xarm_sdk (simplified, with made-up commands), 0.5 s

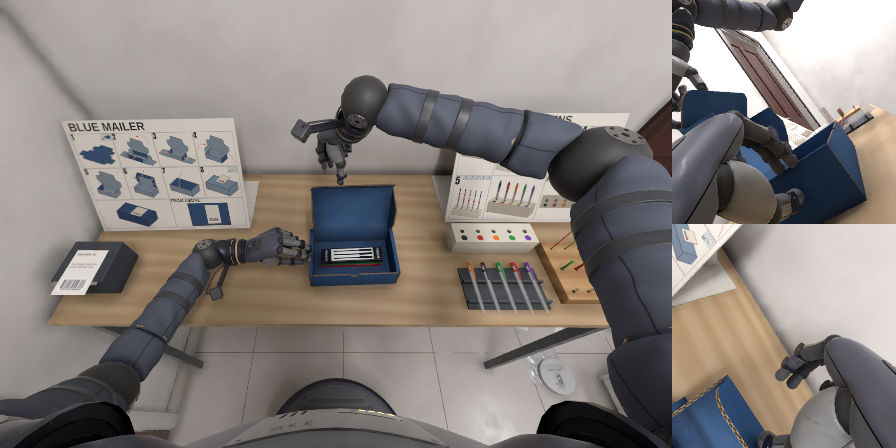R 583 5 232, -9 -6 -99, 89 44 -11, 51, tips 15 14 124, 23 80 125, 7 80 126, -10 40 66, -21 39 59. L 455 84 59, 8 -80 -60, -5 60 -80, 21, tips 15 -31 124, 24 -67 126, 7 -69 126, -10 -40 66, -21 -39 59. Base. Head 0 54. Camera 121 1 671, 58 0 -81, 0 -100 0
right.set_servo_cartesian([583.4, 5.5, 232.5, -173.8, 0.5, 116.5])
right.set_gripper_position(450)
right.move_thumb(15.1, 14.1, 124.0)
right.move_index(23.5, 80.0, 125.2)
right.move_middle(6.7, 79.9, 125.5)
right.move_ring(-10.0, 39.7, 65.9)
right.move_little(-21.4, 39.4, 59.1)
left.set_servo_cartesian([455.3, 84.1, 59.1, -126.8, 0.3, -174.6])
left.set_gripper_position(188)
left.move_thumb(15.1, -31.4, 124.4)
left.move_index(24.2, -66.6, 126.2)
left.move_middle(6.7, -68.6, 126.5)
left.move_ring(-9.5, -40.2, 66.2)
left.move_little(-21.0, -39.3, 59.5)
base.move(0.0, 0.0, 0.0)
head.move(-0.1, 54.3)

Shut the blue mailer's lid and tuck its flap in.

right.set_servo_cartesian([500.6, 2.1, 221.5, -191.1, 0.3, 116.2])
right.set_gripper_position(465)
right.move_thumb(15.1, 12.9, 124.9)
right.move_index(23.5, 80.2, 125.2)
right.move_middle(6.7, 80.0, 125.5)
right.move_ring(-10.0, 39.8, 65.8)
right.move_little(-21.1, 39.3, 59.1)
left.set_servo_cartesian([454.7, 81.6, 50.0, -128.1, -0.1, -174.6])
left.set_gripper_position(37)
left.move_thumb(15.2, -31.8, 124.7)
left.move_index(23.2, -57.1, 124.2)
left.move_middle(5.8, -55.7, 123.4)
left.move_ring(-9.8, -40.2, 66.4)
left.move_little(-20.7, -39.3, 59.5)
